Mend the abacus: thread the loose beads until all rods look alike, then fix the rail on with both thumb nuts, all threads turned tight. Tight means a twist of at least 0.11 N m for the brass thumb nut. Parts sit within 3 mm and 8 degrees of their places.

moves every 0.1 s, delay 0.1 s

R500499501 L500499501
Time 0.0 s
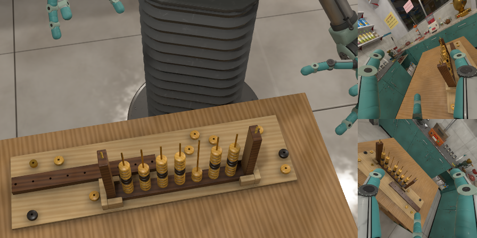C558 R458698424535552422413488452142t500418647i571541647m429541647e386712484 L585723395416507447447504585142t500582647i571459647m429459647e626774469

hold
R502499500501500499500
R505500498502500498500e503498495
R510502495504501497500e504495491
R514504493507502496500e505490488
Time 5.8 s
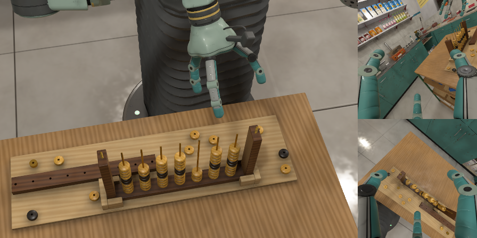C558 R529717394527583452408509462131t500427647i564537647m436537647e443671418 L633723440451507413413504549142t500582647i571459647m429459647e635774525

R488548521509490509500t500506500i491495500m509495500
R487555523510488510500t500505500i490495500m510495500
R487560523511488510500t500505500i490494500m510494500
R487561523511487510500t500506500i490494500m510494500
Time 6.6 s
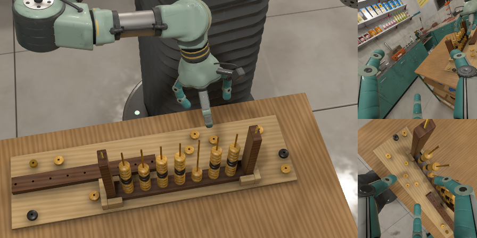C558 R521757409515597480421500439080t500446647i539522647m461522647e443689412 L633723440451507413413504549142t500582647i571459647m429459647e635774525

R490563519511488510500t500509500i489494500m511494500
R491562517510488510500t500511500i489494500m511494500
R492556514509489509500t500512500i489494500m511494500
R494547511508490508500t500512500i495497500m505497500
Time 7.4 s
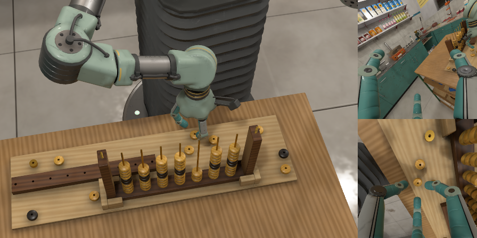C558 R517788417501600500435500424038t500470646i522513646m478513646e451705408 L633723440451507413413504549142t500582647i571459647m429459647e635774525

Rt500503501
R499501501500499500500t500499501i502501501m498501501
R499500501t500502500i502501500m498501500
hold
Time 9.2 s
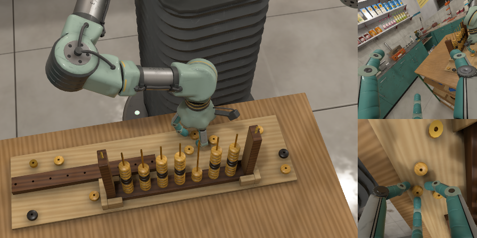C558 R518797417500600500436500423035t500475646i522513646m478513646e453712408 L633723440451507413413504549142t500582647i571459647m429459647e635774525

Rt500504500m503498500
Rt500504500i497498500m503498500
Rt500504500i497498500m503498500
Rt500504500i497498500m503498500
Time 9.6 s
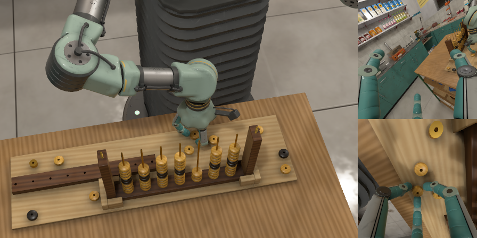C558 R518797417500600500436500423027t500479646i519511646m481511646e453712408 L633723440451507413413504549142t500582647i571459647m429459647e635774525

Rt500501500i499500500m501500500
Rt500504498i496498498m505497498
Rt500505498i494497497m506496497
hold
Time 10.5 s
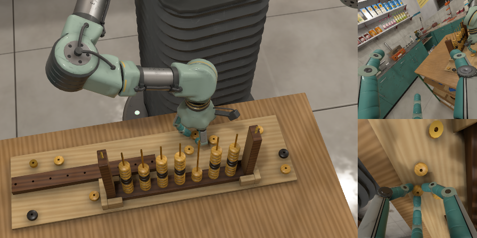C558 R518798417500600501436501423021t500482646i516509645m484509646e453712408 L633723440451507413413504549142t500582647i571459647m429459647e635774525

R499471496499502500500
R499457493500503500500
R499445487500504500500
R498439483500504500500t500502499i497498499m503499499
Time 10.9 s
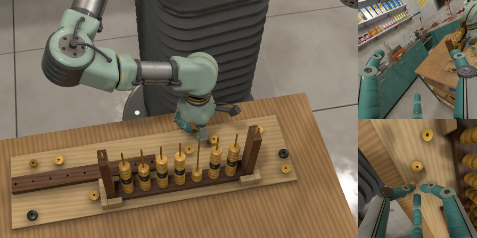C558 R518788415500600500434500425014t500485645i513507644m487507644e452707408 L633723440451507413413504549142t500582647i571459647m429459647e635774525

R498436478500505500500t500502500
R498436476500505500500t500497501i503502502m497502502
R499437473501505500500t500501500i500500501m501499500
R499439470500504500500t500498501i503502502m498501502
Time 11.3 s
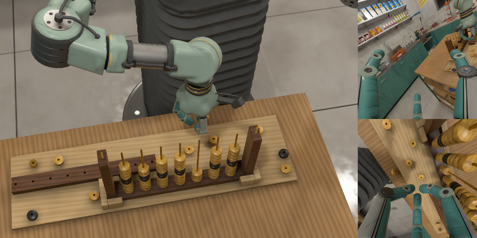C558 R517768407500600500430500429013t500485645i512507644m487507645e449694410 L633723440451507413413504549142t500582647i571459647m429459647e635774525

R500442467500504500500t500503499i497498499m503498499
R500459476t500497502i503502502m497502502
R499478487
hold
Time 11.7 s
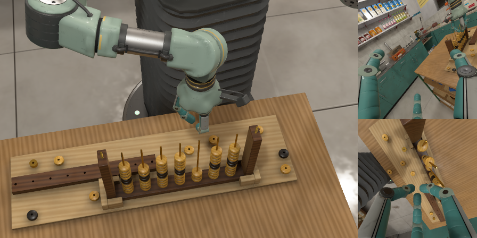C558 R517751398500600500427500432014t500484646i513508646m487507645e448683412 L633723440451507413413504549142t500582647i571459647m429459647e635774525

Rt500499500
hold
R499499503t500495500i505503500m495503500
R500500509t500492500i507504500m493504500
R502503518
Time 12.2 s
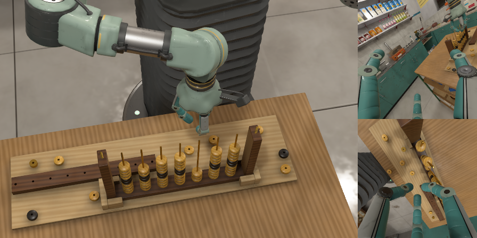C558 R517750398500600500427500432024t500480647i517510647m483510646e448682412 L633723440451507413413504549142t500582647i571459647m429459647e635774525

R504510531
R506520542
R507530550
R507538552
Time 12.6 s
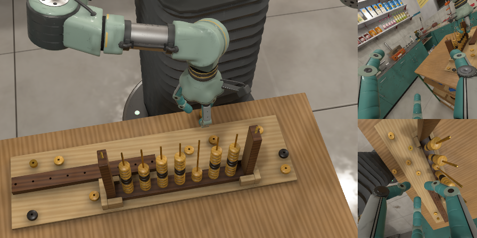C558 R519754408500600500427500432034t500475647i522513647m478513647e449683412 L633723440451507413413504549142t500582647i571459647m429459647e635774525

R507545551
R506549548
R506553544
R505554538
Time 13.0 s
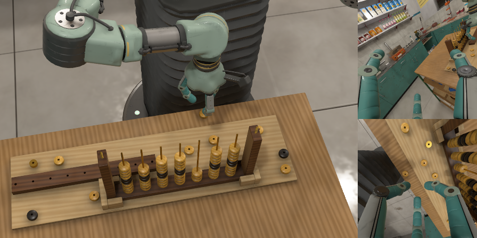C558 R522772426500600500427500432034t500475647i522513647m478513647e456696408 L633723440451507413413504549142t500582647i571459647m429459647e635774525

R503551530
R502544522
R500533513
R500522508
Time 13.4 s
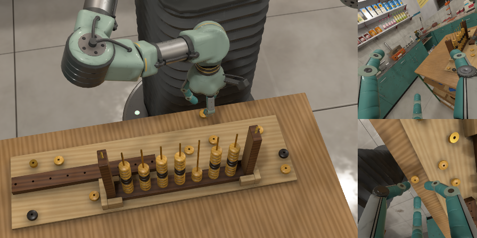C558 R523786433500600500427500432034t500475647i522513647m478513647e462705406 L633723440451507413413503549142t500582647i571459647m429459647e635774525

R499512503
R499507502
hold
hold
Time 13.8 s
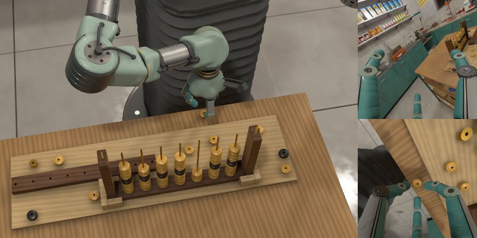C558 R524791435500600500427500432034t500475647i522513647m478513647e463710406 L633723440451507413413504549142t500582647i571459647m429459647e635774525

R499500500
hold
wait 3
R499505501
R499511501
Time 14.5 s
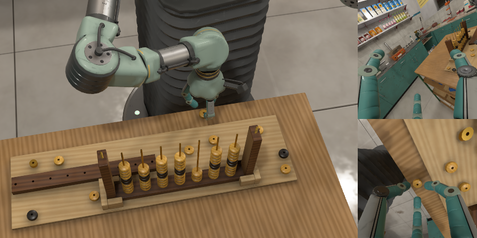C558 R524792435500600500427500432034t500475647i522513647m478513647e463711406 L633723440451507413413504549142t500582647i571459647m429459647e635774525

R500516501
R500518500
R500515500
R500511500
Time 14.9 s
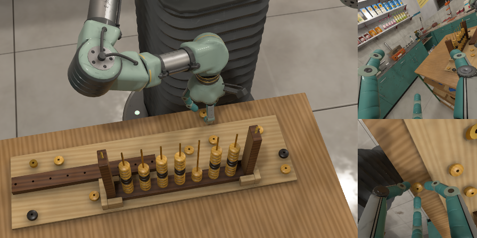C558 R524797434500600500427500432034t500475647i522513647m478513647e464714406 L633723440451507413413504549142t500582647i571459647m429459647e635774525

R499506501
R499503501
R499501501
hold
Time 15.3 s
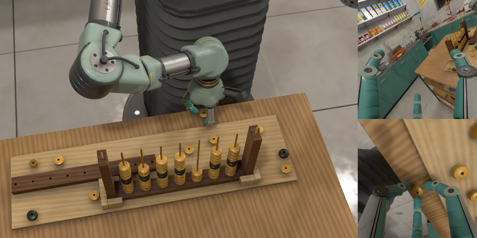C558 R524800434500600500427500432034t500475647i522513647m478513647e464716407 L633723440451507413413504549142t500582647i571459647m429459647e635774525

hold
Rt500505500i496497500m504498500
hold
Rt500505500i496497500m504498500
Rt500504500i496498500m504497500
Rt500503499i495498498m504497498
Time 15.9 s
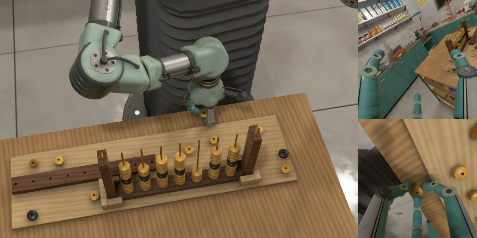C558 R524800434500600500427500432026t500480647i519510647m482511647e464716407 L633723440451507413413504549142t500582647i571459647m429459647e635774525

Rt500506498i492496497m507496497
Ri493496497
Rm507497497
hold
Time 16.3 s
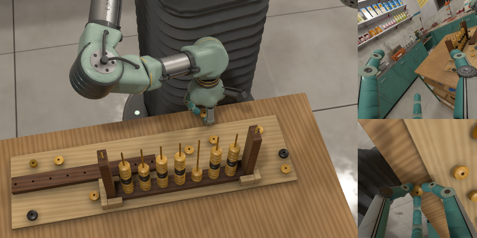C558 R524800434500600500427500432021t500482646i516509646m483509646e464717407 L633723440451507413413504549142t500582647i571459647m429459647e635774525

hold
R499493500
R498486498
R498473492
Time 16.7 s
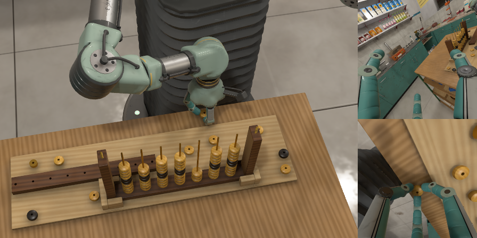C558 R524800434500600500427500432021t500482646i516509646m484510646e464716407 L633723440451507413413504549142t500582647i571459647m429459647e635774525

R497461484500501500500
R496452476
R495447469
R495445465500501500500
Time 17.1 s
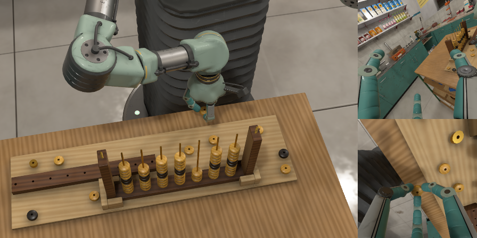C558 R523789430500600500427500432021t500482646i516509646m484510646e461708406 L633723440451507413413504549142t500582647i571459647m429459647e635774525

R494445462
R495446460500501500500
R494448459500501500500
R494448458
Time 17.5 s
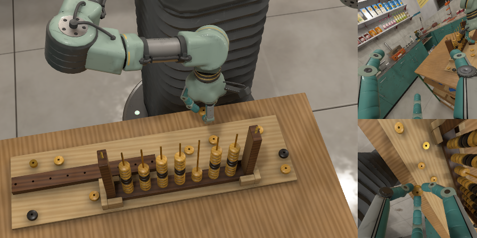C558 R522771417500600500426500433021t500482646i516509646m484510646e454694408 L633723440451507413413504549142t500582647i571459647m429459647e635774525

R494449457500501500500
R494450456500501500500
R493452455
R493457457499501500500
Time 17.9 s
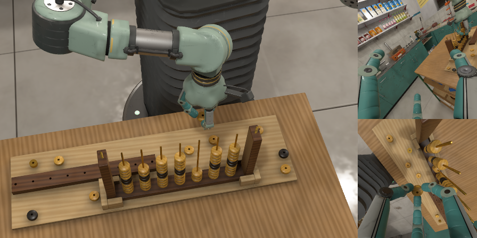C558 R520754403500600500425500434021t500482646i516509646m484510646e451684411 L633723440451507413413504549142t500582647i571459647m429459647e635774525

R494463461499501500500
R495474469
R497483478
R497492486
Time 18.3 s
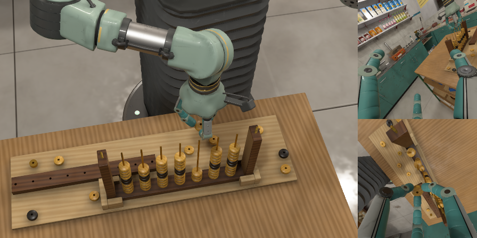C558 R518742389500600500424500434021t500482646i516509646m484510646e452677413 L633723440451507413413504549142t500582647i571459647m429459647e635774525

R498497492
R498500496m506496498
hold
hold
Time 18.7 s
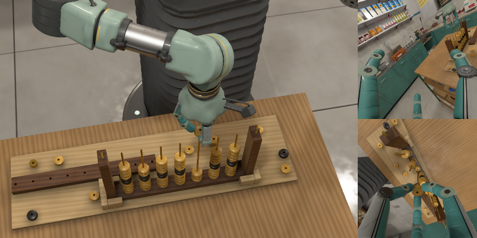C558 R518740385500600500424500435021t500482646i516509646m484509646e453676413 L633723440451507413413504549142t500582647i571459647m429459647e635774525

R499500501
hold
hold
hold
hold
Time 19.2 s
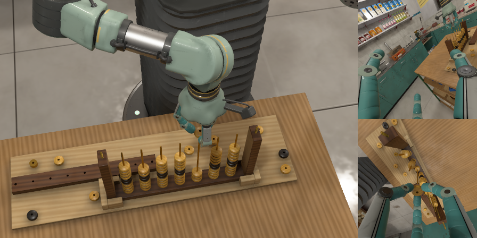C558 R518740385500600500424500435021t500482646i516509646m484509647e453676413 L633723440451507413413504549142t500582647i571459647m429459647e635774525

hold
R498505501
R498510501
R498515500
R498515500
R498515500
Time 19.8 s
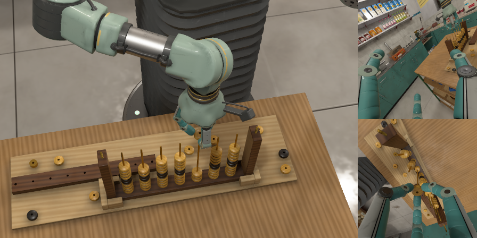C558 R518743385500600500424500435021t500482646i516509646m484509647e453678412 L633723440451507413413504549142t500582647i571459647m429459647e635774525

R498514501
R499516501
R499517501t500505498i495496498m506496497
R499516501
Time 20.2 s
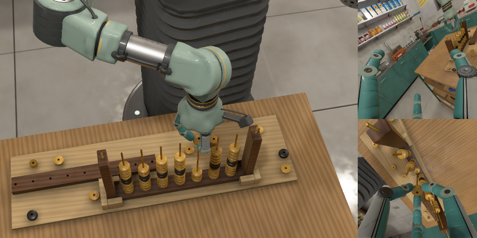C558 R518749385500600500424500435021t500482646i516509646m484509647e452681411 L633723440451507413413504549142t500582647i571459647m429459647e635774525

R499512501
R499507501
R499504501
hold
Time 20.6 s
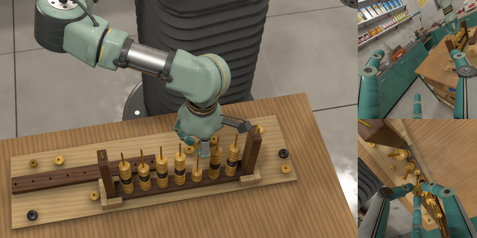C558 R518754385500600500424500435020t500482646i516509646m484509646e452684411 L633723440451507413413504549142t500582647i571459647m429459647e635774525

hold
hold
Rt500504498i496497498m505497498
Rt500501499i499499499m502499499
Rt500499500i501500500m499500500
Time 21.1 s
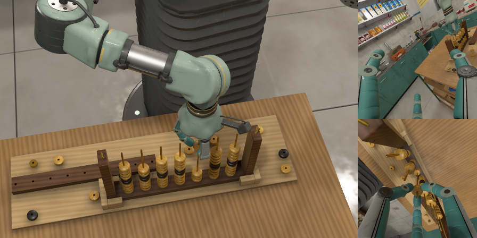C558 R518754385500600500424500435021t500482646i516509646m484509646e452684411 L633723440451507413413504549142t500582647i571459647m429459647e635774525

Rt500498500i502501500m498501500
Rt500497500i503502500m497502500
Rt500497500
hold
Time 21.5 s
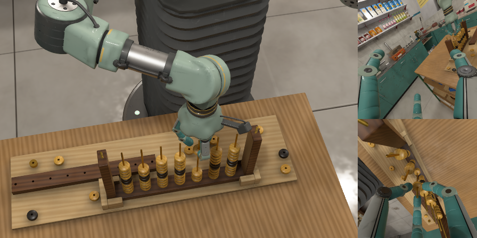C558 R518754385500600500424500435026t500479646i519510646m481511647e452684411 L633723440451507413413504549142t500582647i571459647m429459647e635774525

Rt500498500i501501500
hold
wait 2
R499493501t500498500i502502500m498501500
R499486501
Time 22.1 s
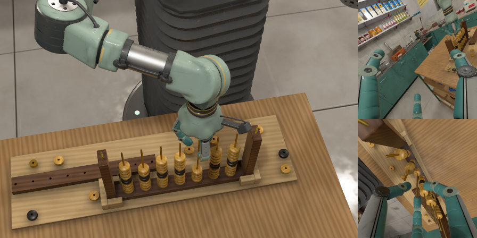C558 R518754385500600500424500435031t500476646i521512647m480512647e452684411 L633723440451507413413504549142t500582647i571459647m429459647e635774525

R500477503m498501500
R503471506500499500500
R512470514500494500500
R524472522500489500500
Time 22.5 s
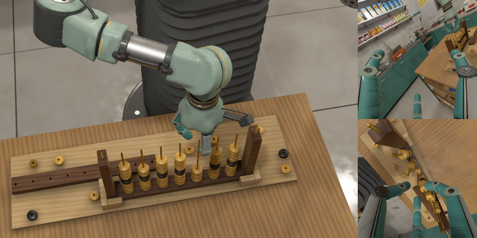C558 R518747386500600500425500434035t500475646i522513647m478512647e452681412 L633723440451507413413504549142t500582647i571459647m429459647e635774525

R538476528500485500500
R549480531500483500500
R556488529500481500500
R559498526500481500500
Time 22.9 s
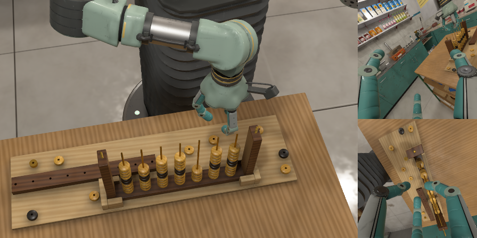C558 R531739394500600499437500422035t500475646i522513647m478513647e461675412 L633723440451507413413504549142t500582647i571459647m429459647e635774525

R560510522501481500500
R559520518501481500500
R555530514500482500500
R550539510500484499500
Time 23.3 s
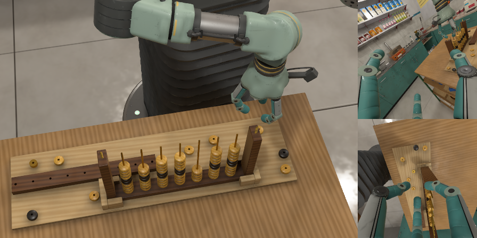C558 R552743401499600500456500410035t500475646i522513647m478513647e480676412 L634723440451507413413503549142t500582647i571459647m429459647e635774525

R543547507499489499500
R537553505
R530558504
R524561503
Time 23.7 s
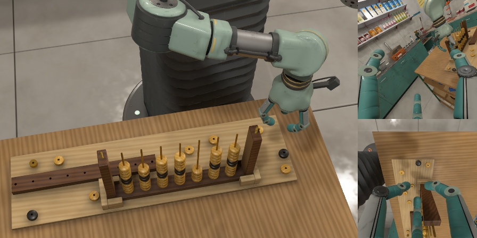C558 R567759403499600500467500406035t500475646i522513647m478513647e496686412 L633723440451507413413504549142t500582647i571459647m429459647e635774525

R517562502
R511559502
R506549501
R502538501
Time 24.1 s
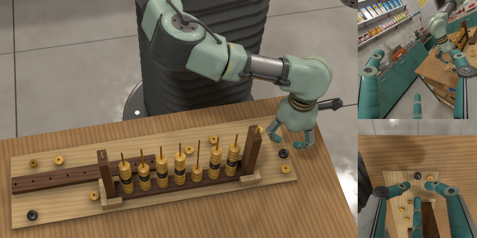C558 R573780403500600500467500406035t500475646i522513647m478513647e505700413 L633723440451507413413504549142t500582647i571459647m429459647e635774525

R500524501
R499514501
R499508501500500500500
R499504501
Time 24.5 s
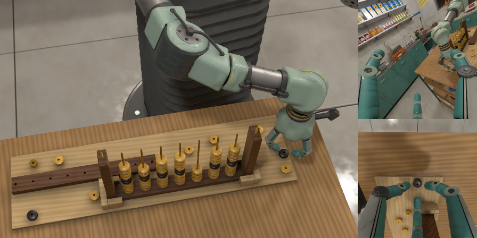C558 R574789403500600500467500406035t500475646i522513647m478513647e507707413 L633723440451507413413504549142t500582647i571459647m429459647e635774525

R499502501
hold
hold
hold
hold
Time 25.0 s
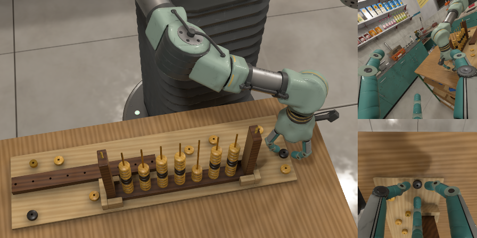C558 R574790403500600500467500406035t500475646i522513647m478513647e507708413 L633723440451507413413504549142t500582647i571459647m429459647e635774525

R498504501
R498510501
R498517500
R498518500
R499515500500500499500
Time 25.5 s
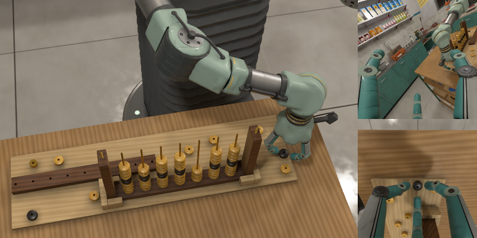C558 R574793403500600500467500406035t500475646i522513647m478513647e508710414 L633723440451507413413504549142t500582647i571459647m429459647e635774525

R499510501
R499506501
R498503501
hold
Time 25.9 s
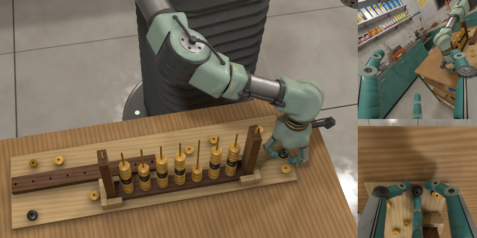C558 R574797403500600500467500406035t500475646i522513646m478512647e508714414 L633723440451507413413504549142t500582647i571459647m429459647e635774525

hold
hold
Rt500504500i496498500m504498500
hold
Rt500504500
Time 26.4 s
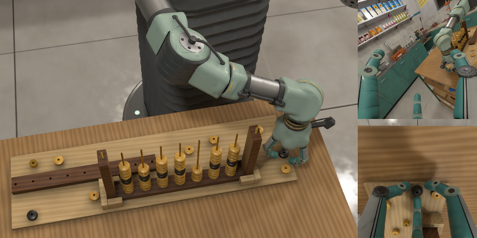C558 R574797403500600500467500406034t500475646i522513646m478512646e508714414 L633723440451507413413504549142t500582647i571459647m429459647e635774525

Rt500504500i496498500m504498500
Rt500504500i496498500m504498500
Rt500501500i500499500m501500500
Rt500503499i496497498m504497498
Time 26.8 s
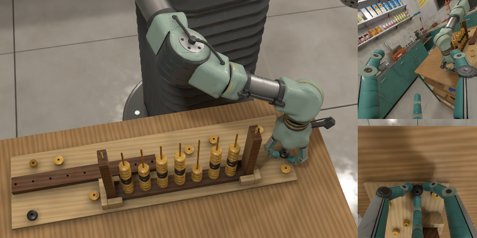C558 R574797403500600500467500406024t500480646i518510646m483510646e508714414 L633723440451507413413504549142t500582647i571459647m429459647e635774525

Rt500505498i493496497m506496497
hold
hold
R499495501500501500500i495497498
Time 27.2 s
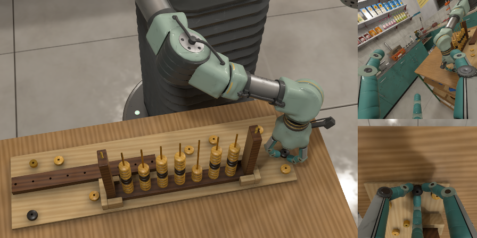C558 R574798403500600500467500406021t500481646i516509646m484509646e508714414 L633723440451507413413504549142t500582647i571459647m429459647e635774525

R499487501500502500500
R500471502500504500500
R499456503500506500500
R495444504500508500500
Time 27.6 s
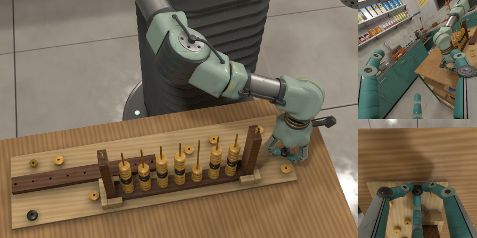C558 R574793403500600500464500407021t500482646i516510646m484509646e507709413 L633723439451507413413503549142t500582647i571459647m429459647e635774525

R489438504500509500500
R482436504500510500500
R474437504500510500500e473462494
R467441503500510501500
